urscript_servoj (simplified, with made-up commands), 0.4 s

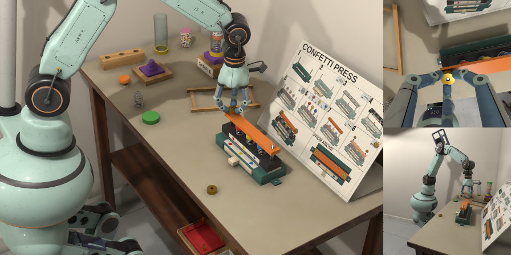R joints 24 18 98 5 54 106, 439 -194 907, 1 0 -100, -67 -74 0, 21, tips 0 -17 146, 16 10 146, -17 10 146. Torso joints 174. Camera -411 -1371 1895, 42 69 -59, 86 -52 0
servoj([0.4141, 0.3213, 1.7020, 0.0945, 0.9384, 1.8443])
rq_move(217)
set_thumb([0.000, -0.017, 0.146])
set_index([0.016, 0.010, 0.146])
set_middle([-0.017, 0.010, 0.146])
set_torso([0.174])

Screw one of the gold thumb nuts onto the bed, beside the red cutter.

servoj([0.4214, 0.3274, 1.6931, 0.1054, 0.9453, 2.7376])
rq_move(244)
set_thumb([0.000, -0.007, 0.141])
set_index([0.003, 0.004, 0.140])
set_middle([-0.003, 0.001, 0.138])
